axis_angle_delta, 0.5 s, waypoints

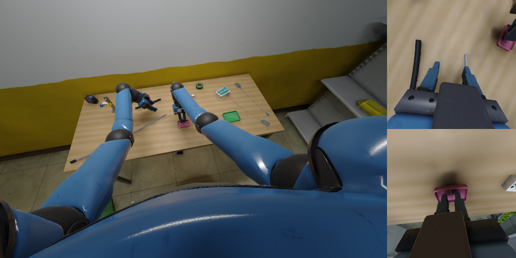R 587 -39 34, -34 -2 -94, 7 -100 0, 17. L 713 141 77, 13 -48 -87, -97 -26 0, 54. Camera 95 -14 765, 49 -10 -87, -20 -98 0

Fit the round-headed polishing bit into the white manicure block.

right position: -0.3 0.0 -1.6
left position: 0.0 0.0 -0.1
